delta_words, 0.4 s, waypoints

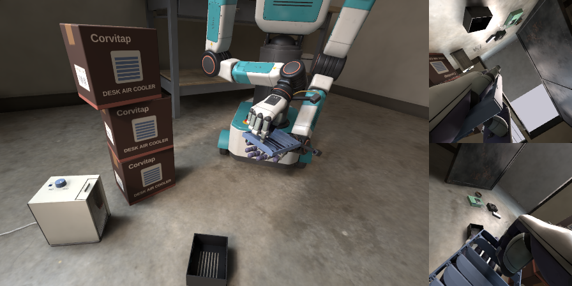R 154 277 524, -16 98 -13, -68 -20 -71, 0, tips 21 45 80, 18 49 119, 6 37 87, -9 31 78, -19 33 71. L 195 242 521, -32 -86 -41, 75 -49 45, 26, tips 55 -104 74, 27 -140 93, 4 -151 96, -18 -143 92, -40 -120 81. Camera 575, 3 49 87, 100 -5 0

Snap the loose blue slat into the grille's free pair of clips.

R left 8 near 8t500500500i500500500m500500501r500500500l500500500 L right 0 open 1t500500500i500500500m500500501r500500500l500500500
